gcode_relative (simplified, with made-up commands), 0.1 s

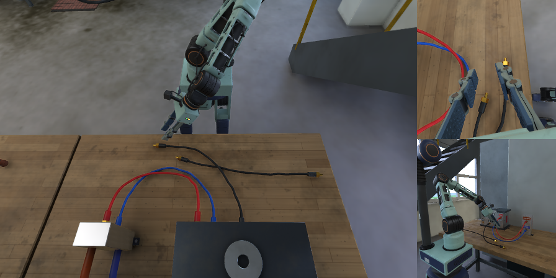R 418 -117 183, 14 -61 -78, -97 -23 0, 36. Base. Camera 873 88 865, -53 -4 -85, -3 100 -3

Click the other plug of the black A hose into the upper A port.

G91 G1 X-8.3 Y-11.0 Z-18.7 A0.3 B0.0 C-4.0 S36.1
